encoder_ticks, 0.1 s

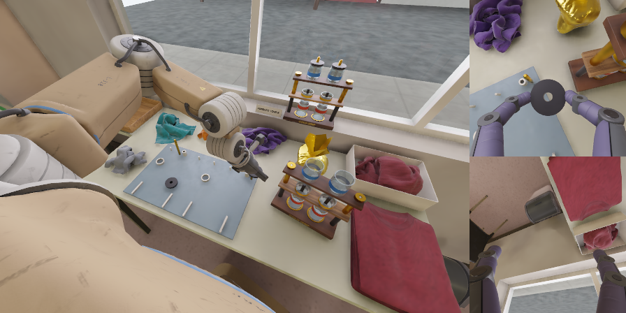R joints -25 133 37 103 -67 16 61, 460 -431 370, 40 -10 -91, 26 97 0, 126, tips 0 -74 146, 0 74 147. L joints 96 35 -109 124 -66 -36 -106, 424 205 148, 49 -9 -87, -18 -98 0, 43, tips 0 31 145, 0 -29 146. Torso joints 436. Base. Head 36 48. Camera 91 45 626, 54 39 -74, 59 -81 0
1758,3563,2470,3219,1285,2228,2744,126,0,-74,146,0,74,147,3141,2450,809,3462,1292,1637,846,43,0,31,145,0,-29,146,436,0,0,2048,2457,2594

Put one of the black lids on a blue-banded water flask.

1759,3563,2470,3219,1285,2228,2744,126,0,-74,146,0,74,147,3224,2408,864,3464,1236,1748,875,28,0,13,140,0,-4,138,436,0,0,2048,2456,2594
